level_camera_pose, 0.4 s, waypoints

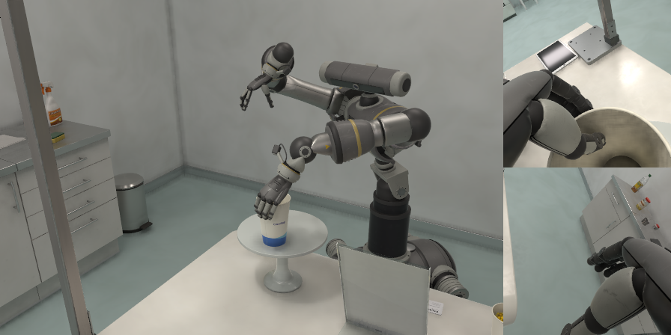R 6 457 1650, 0 100 0, -98 0 -21, 81, tips 13 -10 103, 18 89 104, 3 90 105, -11 90 102, -24 88 86. L 12 626 1193, -20 93 29, 67 -9 74, 15, tips 13 -26 104, 18 -53 105, 3 -53 105, -10 -54 102, -23 -56 92. Camera 930, -1 38 92, 100 4 0
R501614662500600500402500479081t500500500i500500500m500500500r500500500l500500500 L503656548480593529567491574015t500500500i500500500m500500500r500500500l500500500

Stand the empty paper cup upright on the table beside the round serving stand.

L503657548480594528567492574001t500493500i500509500m500509500r500508500l500509500
